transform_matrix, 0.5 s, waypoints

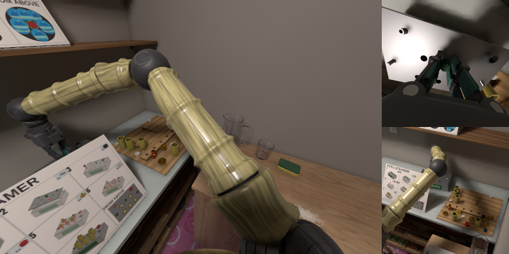R 807 134 114, -6 -5 -100, 57 -82 1, 18. Base. Camera 121 -53 569, 66 -50 -56, -60 -80 0
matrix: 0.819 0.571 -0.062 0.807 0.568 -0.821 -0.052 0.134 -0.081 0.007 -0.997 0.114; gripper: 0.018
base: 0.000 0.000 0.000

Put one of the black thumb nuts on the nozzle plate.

matrix: 0.818 0.572 -0.064 0.807 0.569 -0.821 -0.054 0.134 -0.083 0.008 -0.997 0.119; gripper: 0.036
